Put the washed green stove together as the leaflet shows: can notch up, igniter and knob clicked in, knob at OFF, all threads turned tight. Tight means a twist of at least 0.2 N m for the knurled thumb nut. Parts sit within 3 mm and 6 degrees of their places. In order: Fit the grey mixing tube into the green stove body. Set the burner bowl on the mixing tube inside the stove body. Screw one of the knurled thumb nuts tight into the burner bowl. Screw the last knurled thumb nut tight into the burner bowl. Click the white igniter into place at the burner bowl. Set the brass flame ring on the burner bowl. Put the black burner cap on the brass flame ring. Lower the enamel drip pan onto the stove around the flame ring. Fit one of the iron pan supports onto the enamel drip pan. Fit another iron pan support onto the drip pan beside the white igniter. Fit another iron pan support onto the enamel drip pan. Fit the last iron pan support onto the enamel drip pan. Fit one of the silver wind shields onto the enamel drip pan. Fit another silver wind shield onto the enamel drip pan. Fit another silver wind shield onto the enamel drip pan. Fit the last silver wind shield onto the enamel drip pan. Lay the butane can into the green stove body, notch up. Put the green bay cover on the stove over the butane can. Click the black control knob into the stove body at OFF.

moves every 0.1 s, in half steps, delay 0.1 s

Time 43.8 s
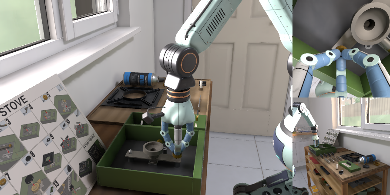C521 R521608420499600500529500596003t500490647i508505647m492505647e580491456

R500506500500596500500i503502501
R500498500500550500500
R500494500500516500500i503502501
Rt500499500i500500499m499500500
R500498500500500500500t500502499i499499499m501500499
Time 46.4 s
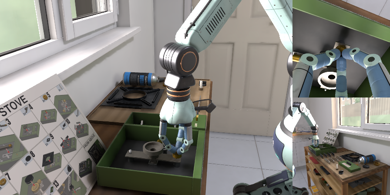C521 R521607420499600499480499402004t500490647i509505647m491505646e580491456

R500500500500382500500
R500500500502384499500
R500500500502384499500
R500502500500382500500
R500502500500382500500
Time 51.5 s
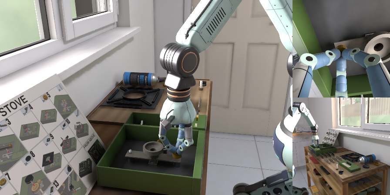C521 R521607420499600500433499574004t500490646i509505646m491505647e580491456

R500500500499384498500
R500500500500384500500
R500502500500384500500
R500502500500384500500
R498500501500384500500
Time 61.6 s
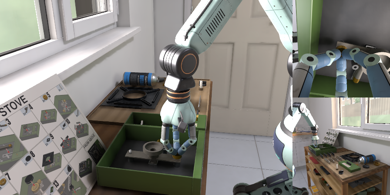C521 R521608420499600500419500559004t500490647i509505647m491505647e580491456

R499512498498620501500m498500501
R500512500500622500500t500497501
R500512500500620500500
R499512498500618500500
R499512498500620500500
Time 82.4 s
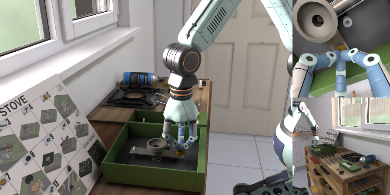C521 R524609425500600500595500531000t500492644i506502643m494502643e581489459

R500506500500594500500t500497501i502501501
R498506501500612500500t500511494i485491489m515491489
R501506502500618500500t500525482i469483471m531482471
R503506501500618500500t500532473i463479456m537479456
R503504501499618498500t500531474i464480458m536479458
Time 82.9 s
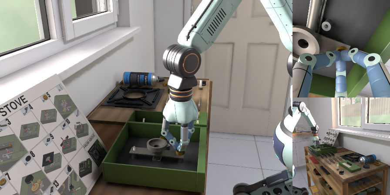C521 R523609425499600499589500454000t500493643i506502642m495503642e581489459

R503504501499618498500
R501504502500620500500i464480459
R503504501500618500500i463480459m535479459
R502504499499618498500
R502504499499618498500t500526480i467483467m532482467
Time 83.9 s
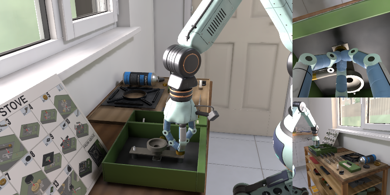C521 R523610425499600500410499456000t500494642i506502643m495503643e581490458

R502504499499620498500t500521485i472486475m527484475
R502504499499618498500t500531474i463480457m536479457
R500504500500618500500t500530475i463480458
R500504500500616500500t500530475m535479458
R500504500500618500500m535479459
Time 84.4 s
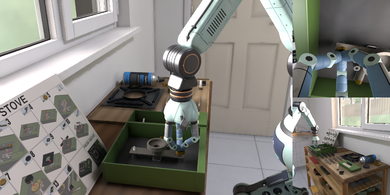C521 R524610425500600500421500561000t500495642i506502642m496503642e581490458

R500504500500620500500
R499504498500618500500
R500504500500620500500t500530476m536478459
R500504500500618500500
R500502500500608500500
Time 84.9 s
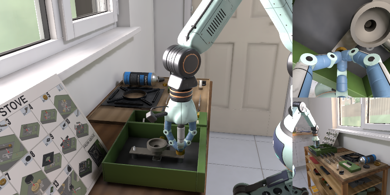C521 R524610425500600499520501598000t500495642i506502642m496504642e581490458

R500496500500570500500i462479458
R500488500i463480459
R501488502t500529476i463480460m535478460
Rt500528478i464481462m534479462
R500500500t500527479i465481464m533479464
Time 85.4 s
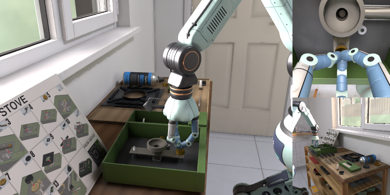C521 R524608425500600499566501575000t500495642i506502643m497504643e582489459

Rt500527480i466481465m532480465
R500500500500492500500t500526480i466482466m532480466
R500498500500454500500t500517488i475487479m523485479
R500496500500412500500t500498498i496499496m502498496
R500496500500394500500t500483503i513509503m485508503
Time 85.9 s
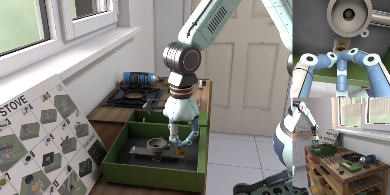C521 R524608425500600499546501589000t500494643i506502643m496503643e582489459

R500500500500390500500t500483504i515510504m484510504
R500502500500388500500t500487503i513509504
R500500500500388500500t500495501m493504502
R500500500500388500500
R500500500500386500500
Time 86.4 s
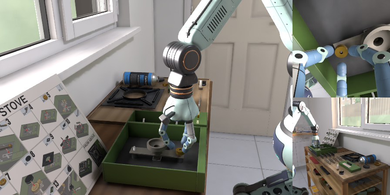C521 R524607425500600499446500584031t500476646i520512647m480512647e582489459

R500502500500388500500
R500502500500390500500t500501500i499500500m500499500
R500500500500388500500
R500500500500396500500
R500500500500434500500
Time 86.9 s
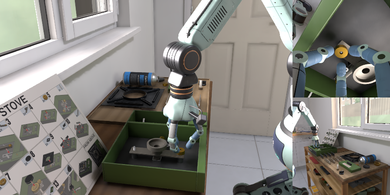C521 R524608425500600499400500495030t500477646i520512647m480512647e582489459

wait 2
R500500500500500500500
hold
R500502500
R500510500
R500516500
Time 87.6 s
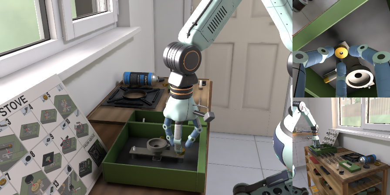C521 R524608425500600499403499476030t500477646i520512647m480512647e582489459

R498516501
R500512500
R500508500
R500506500
hold
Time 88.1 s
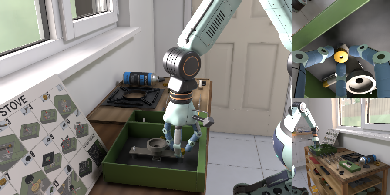C521 R524611425500600499403500476030t500477646i520512647m480512647e580490458

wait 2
Rt500504500i496497500m505498500
hold
Rt500504500i496497500m505497500
Rt500499500i495497500m505497500
Rt500499500i499500500m505497500
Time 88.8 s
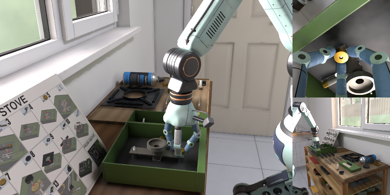C521 R524612425500600499403500476022t500480647i517510647m484510647e580490458

Rt500509496i489494494m510494494
Rt500525487i471484478m528484478
Rt500530482i465480470m535480469
hold
Ri465481470
Rt500528482i464480469m535480469
Rt500529481i463480468m536480468
Rt500530481m536479467
Rt500530480i462479466m537479465
R499498498501502502500t500531479i461479464m538478464
R499498498501510502500t500532478i461479463m539478463
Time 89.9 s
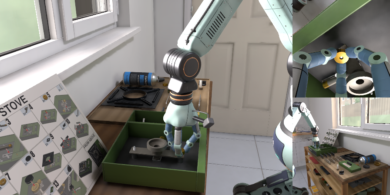C521 R524612425500600499403500476017t500483645i515508646m486508646e580490458

R499498498500516500500t500534476i459478460m540477459
R500498500500520500500t500536473i457477455m542476454
R500498500500520500500i457478456
R500498500500520500500
R498498501500522500500t500535474i456480456m541474454
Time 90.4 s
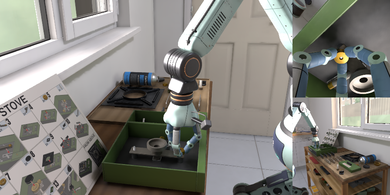C521 R524612425499600500401499490016t500484645i515506645m487510646e580490458

R497498499500520500500t500533476i457482459m539474458
R499498498500520500500i456483459m538473458
R500498500500520500500t500535474i455483456m539472455
R498496501498520501500i454483456m539471455
R497496499498520501500t500534475i454484456m538470455
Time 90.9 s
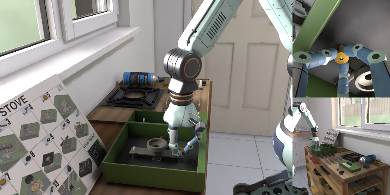C521 R524612425499600500400499510016t500485644i516504645m489512645e580491458

R497496499500522500500
R497496499500522500500i453486456m537468455
R497496499500520500500
R497496499500522500500i452489456m536466454
R497496499500522500500
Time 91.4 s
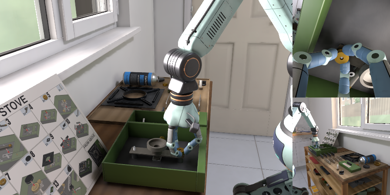C521 R524612425500600500404500528016t500485644i517501645m491514645e580491458

R497496499500516500500t501534475i451491456m534464454
R497496499500510500500
R498496501498508501500t501533475i450492456m533462453
R500500500500500500500t501533475i450493456m532461454
Rt501533475i450494456
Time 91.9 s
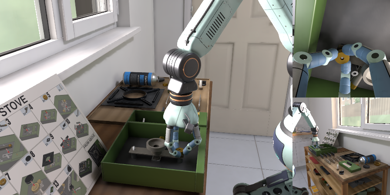C521 R524612425500600499408500540016t500485644i517501645m492515645e580491458

Rt501533475m531461455
Rt502533476i449495456m531460455
Rt502533476
Rt502533476m530459455
R503500501500508500500t502533475
R501500502500514500500t502533475m530458454
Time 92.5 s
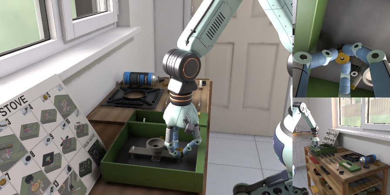C521 R524612425500600500408500539016t500485644i517501645m492515645e580491458

R500500500500512500500t502533475i449496456
Rt502533475m529457454
Rt502533475i449496457
Rt502533475
Rt502533475i449496456
Rt503533475
Rt502528481i453492460m531462458
R501498502t501512494i476496488m518482486
Rt500499500i501500500m499500500
Rt500497500i502502500m497501500
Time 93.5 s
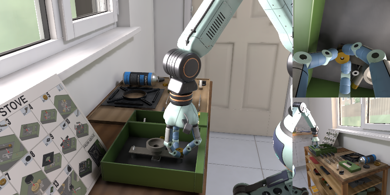C521 R524612425500600500410500544018t500484644i519500645m493516645e580491458

Rt500497500i502503500m496501500
hold
Ri499502500
R500500500t500502500
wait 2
R500498500
R500494500t500501499
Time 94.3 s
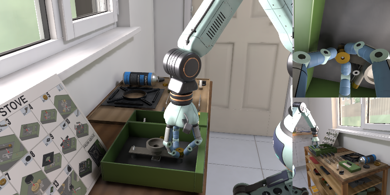C521 R524612425500600500410500544023t500483645i521503645m489517645e580491458

R500490500i498500499
R500484500
R500480500
R500480500t500499500i500502500m497500500
R500482500t500496502i501505501m494497501
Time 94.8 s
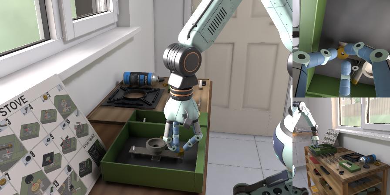C521 R524608425500600500410500544022t500483644i519503645m488517645e582489459

R500488500t500495502i501506501m493496501
Rt500495502i500506501
Ri500504501m497498501
Rt500498501m498499501
hold
R500490500t500504499i495498498m505496498
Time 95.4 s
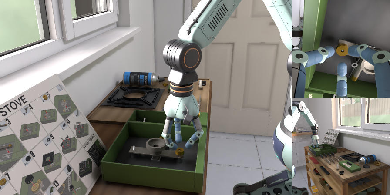C521 R524606425500600500410500544029t500478646i520511646m481513646e583488459

R499478503t500501500i499500500m500499500
R500464522
R500454547500498500500
R500464578500494500500i501501501
R500482605502492499500
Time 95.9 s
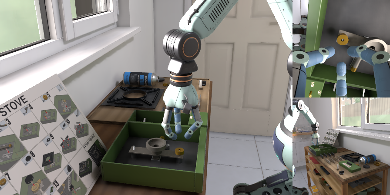C521 R523598432499600500410499543027t500478646i518511646m481511647e589484465

R499494616502492499500
R498496619500490500500
R499498616500488500500
R499500616502488499500
R499500616502488499500
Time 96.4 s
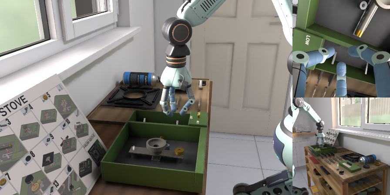C521 R523596461499600499406500535028t500478646i519511647m481511647e593481474

R497500617503486501500
R498500619503484501500
R499500616502484499500
R496500615502486499500
R497502617502486499500
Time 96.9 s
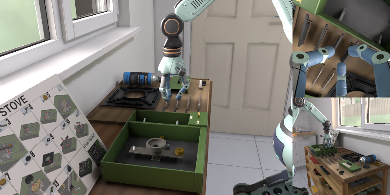C521 R523596493499600500403500522028t500478646i519511647m481511647e593481482

R499500616503484501500
R498500619503484501500
R498500619502486499500
R497500617500486500500
R497500617501484502500
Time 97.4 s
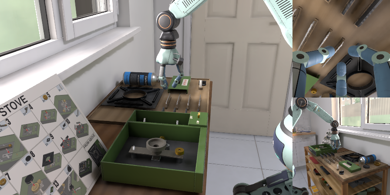C521 R522596529500600500400500507028t500478646i519511647m481511647e587487495

R497500617503486501500
R497500617502486499500
R498502614502488499500
R499504616503488501500
R497504617503488501500
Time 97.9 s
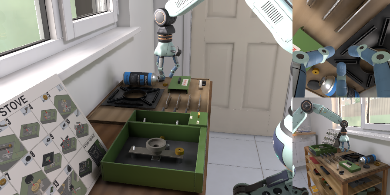C521 R522596559500600500400500495028t500478646i519511647m481511647e583496508

R496506615503490501500
R497512613501492502500
R499532598500494500500
R500554578502494499500
R499566543
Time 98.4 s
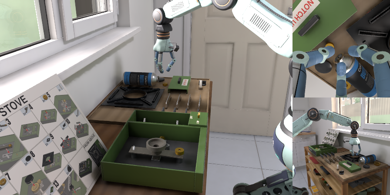C521 R522600589499600499401499486028t500478646i519511647m481511647e578514527

R498564514
R498540501
R498518496
Rm499504501
Rm500505501
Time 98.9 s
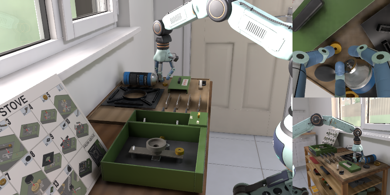C521 R522612595499600501401499485026t500478646i519511647m481507646e576522532

Rt500504500i496497500m504502501
R501502502500506500500t500504499i496497498m504502499
R507502505500512500500t500515493i480489489m520492490
R510502506500518500500t500528483i466481473m534482474
R510500506500522500500t500534474i461478459m539478459
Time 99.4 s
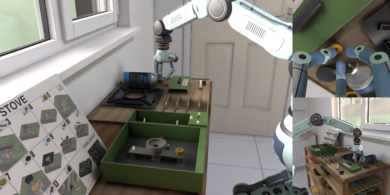C521 R523613596499600501401499489013t500485644i512507644m487507644e577522532

R507502505500522500500t500525481i470483469m531484469
R504506505500522500500t500493506i508505508m493505507
R501508502500522500500t500492506
R500508500500518500500t500494505i507504506m494504506
R500508500500512500500t500501499i499499499m501499499
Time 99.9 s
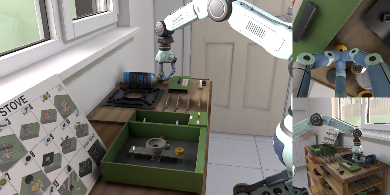C521 R524614597499600501401499512007t500487646i510505645m490505645e577523533

R500508500500508500500t500519489i477487483m523487483
R500506500t500506497i493496496m507496496
Rt500508496i490494493m511495493
Rt500501500i498499499m502499499
Rt500497502i503502502m497502502
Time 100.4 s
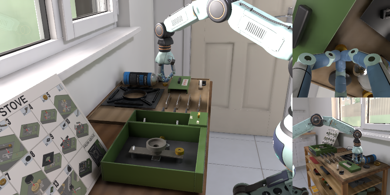C521 R524616597499600501401499517001t500490644i507503643m493503643e577523533

hold
R500504500t500498501
R500508500t500509495i489494493m511494493
R500508500t500520487i476486480m524487480
R500506500t500524483i472484474m528485474
R500506500t500517489i479488482m521488482
R500506500t500511494i486492490m514492490
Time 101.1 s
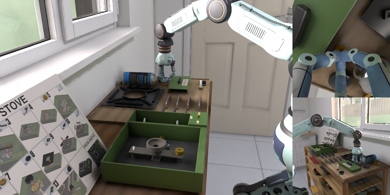C521 R524617597499600501401499517000t500493643i505502642m495502642e577524533

R500504500t500504498i494496496m507496496
R500500500t500498501i502500501m499501501
Rt500495502i505502502m495502502
Rt500496501
Rm497501501
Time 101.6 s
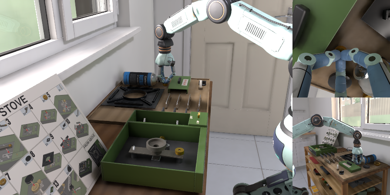C521 R524617597499600501401499517001t500491644i507503643m492503643e577524533

Rt500498501i501501501m499501501
Rt500499501
Rt500506498i492496496m509496496
R497502495498510501500t500520487i474486479m526486479
R494502492498522501500t500531475i464480460m537480460
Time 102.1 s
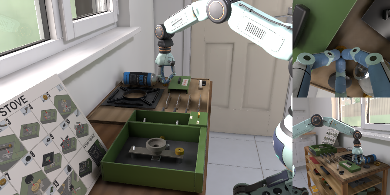C521 R524617597499600501401499517002t500490644i508504644m492503644e577524533

R489500487498530501500t500528477i467481463m534481463
R489500487500528500500t500526480i468482467m532482467
R494500492500516500500i468482468
Rt500527480i468482467m533482466
hold
